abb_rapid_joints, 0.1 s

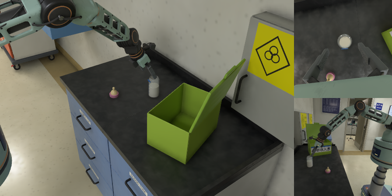R joints 11 70 25 67 128 -24 34, 827 33 137, 48 2 -88, 4 -100 0, 80. Torso joints 261. Camera 159 -929 847, 46 66 -59, 83 -56 0
MoveAbsJ [10.8,69.7,25.2,66.6,128.1,-24.1,34.3], vmax, fine, tool0;
g_MoveTo 80.0;
Set_torso [261.0];

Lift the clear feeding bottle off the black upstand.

MoveAbsJ [10.5,75.5,26.2,60.0,127.8,-24.9,31.7], vmax, fine, tool0;
